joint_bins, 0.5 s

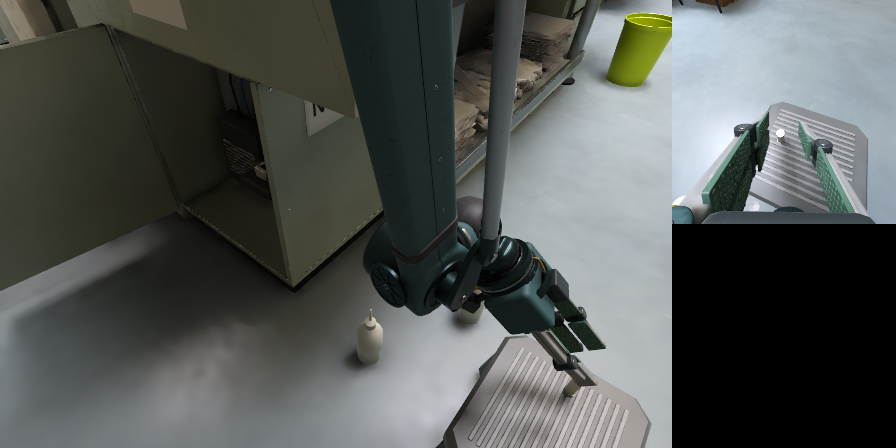R joints -35 77 164 -40 70 68, 895 390 362, 63 -29 -72, -42 -91 0, 50. Torso joints 20. Camera 513 100 958, 2 73 -68, 100 -6 -4

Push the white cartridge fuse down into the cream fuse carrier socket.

128 130 128 124 127 130 78 128
